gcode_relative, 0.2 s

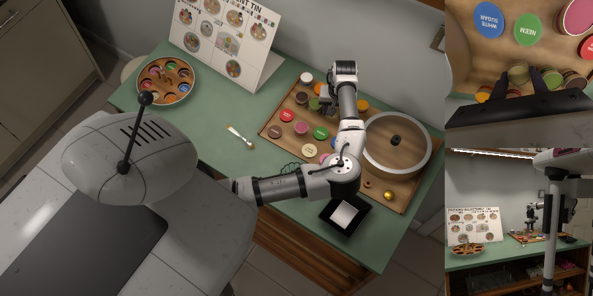R 800 -113 46, -1 0 -100, -43 90 0, 43. Base. Camera 45 -337 1312, 31 32 -89, 58 -81 -9

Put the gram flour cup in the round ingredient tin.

G91 G1 X0.0 Y0.0 Z0.0 A0.0 B0.0 C0.0 S30.7
